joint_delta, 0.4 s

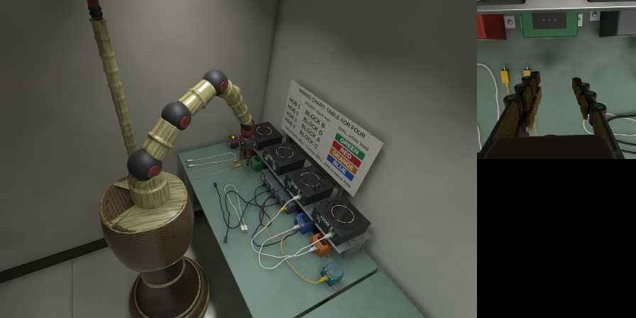R joints -31 49 10 87 -2 31 24, 601 342 111, 5 0 -100, 16 -99 0, 50. Torso joints 378. Base. Camera 124 -779 1164, 27 71 -65, 95 -30 7

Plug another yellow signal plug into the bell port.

R422542495444500520571500 B500500500
